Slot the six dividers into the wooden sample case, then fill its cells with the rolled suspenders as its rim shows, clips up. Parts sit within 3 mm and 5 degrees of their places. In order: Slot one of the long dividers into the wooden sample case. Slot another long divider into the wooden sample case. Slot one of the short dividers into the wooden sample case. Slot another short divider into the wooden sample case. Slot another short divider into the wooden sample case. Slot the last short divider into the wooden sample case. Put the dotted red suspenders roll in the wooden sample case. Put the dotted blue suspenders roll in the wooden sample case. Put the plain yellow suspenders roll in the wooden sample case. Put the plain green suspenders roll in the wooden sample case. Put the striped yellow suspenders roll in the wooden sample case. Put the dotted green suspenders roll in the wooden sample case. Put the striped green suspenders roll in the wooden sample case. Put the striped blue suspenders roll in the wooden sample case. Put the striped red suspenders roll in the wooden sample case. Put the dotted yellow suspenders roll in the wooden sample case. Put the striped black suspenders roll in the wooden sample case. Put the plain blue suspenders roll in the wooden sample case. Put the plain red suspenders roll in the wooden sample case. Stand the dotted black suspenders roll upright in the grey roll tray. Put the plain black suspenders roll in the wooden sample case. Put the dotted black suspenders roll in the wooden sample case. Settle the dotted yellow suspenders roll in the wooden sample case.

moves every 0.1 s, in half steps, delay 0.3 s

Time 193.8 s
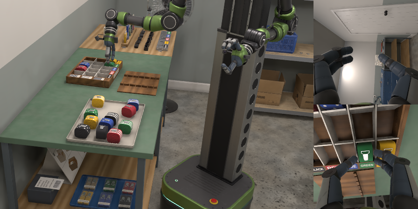C527 R454699772500600502514498599038t500472645i512527646m488527647e538635760 L582631613431484429497598480056t500537635i512465635m488464636e675621724

R502498318500494500500
R501500315498494501500
R502502312498494501500
R500502313496494501500
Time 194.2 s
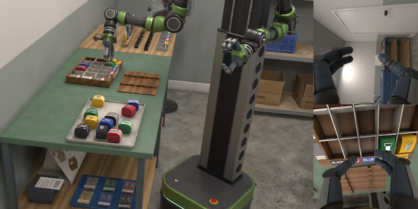C527 R454695752501600503513497599039t500471646i512527646m488527647e541636756 L582631613431484429497598480056t500537635i512465635m488464636e675621724

R500502313496494501500
R500502313496494501500
R500502313496494501500
R502502310496494501500
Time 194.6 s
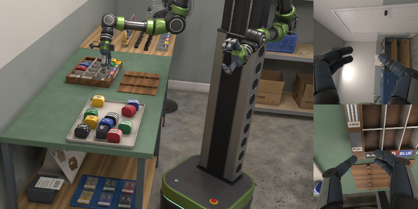C527 R454695721501600503509497600039t500471646i512527646m488527647e540636751 L582631613431484429497598480056t500537635i512465635m488464636e675621724

R500504313498494501500
R502508325
R500510348498496501500
R502512389
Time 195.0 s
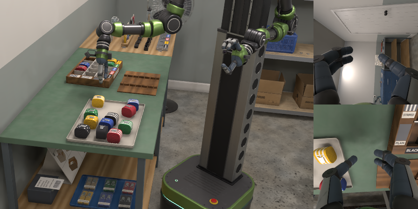C527 R453696689500600502506498600039t500471646i512527646m488527647e532633742 L582631613431484429497598480056t500537635i512465635m488464636e675621724

R501512439
R502508477
R501504496
hold
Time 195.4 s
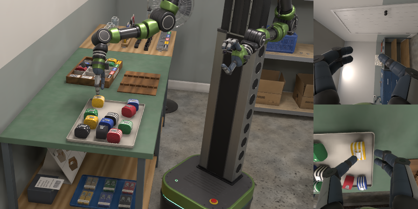C527 R453698662501600502503498600039t500471646i512527646m488527647e523627728 L582631613431484429497598481056t500537635i512465635m488464636e675621724

hold
hold
R501512502t500497500i500504500m500504500
R502522501
